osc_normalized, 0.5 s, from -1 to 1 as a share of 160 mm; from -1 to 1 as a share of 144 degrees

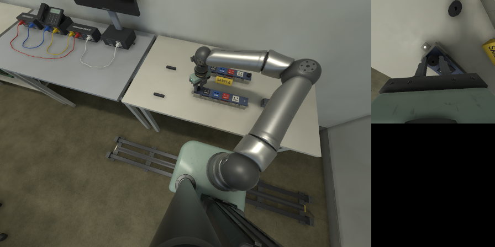R 469 232 57, 0 0 -100, 75 -66 0, 30. Base. Camera -14 167 687, 35 11 -93, 29 -96 0

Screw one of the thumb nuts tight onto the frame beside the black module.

[0.001, 0.000, -0.002, 0.000, 0.000, -0.048, 1.00, 0.000, 0.000, 0.000]
